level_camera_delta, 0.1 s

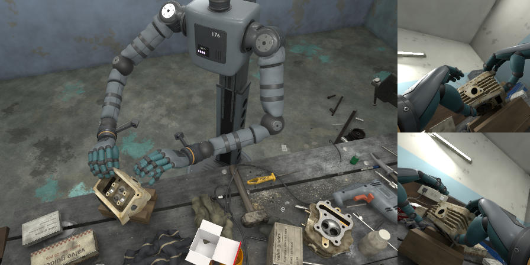R -290 701 446, 28 43 -86, 0 -89 -45, 52, tips 14 11 124, 21 83 125, 4 74 125, -13 81 122, -28 79 109. L -188 688 430, -74 27 -62, 21 96 17, 90, tips 15 6 124, 21 -99 125, 4 -99 125, -12 -100 122, -28 -100 105. Camera 823, -3 76 65, 100 4 0

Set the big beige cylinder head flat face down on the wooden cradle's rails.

R499498500499500499485t507532494i500491500m499497499r501496499l500500500 L518502514500500500501t500500500i500500500m500499500r500500500l500500500
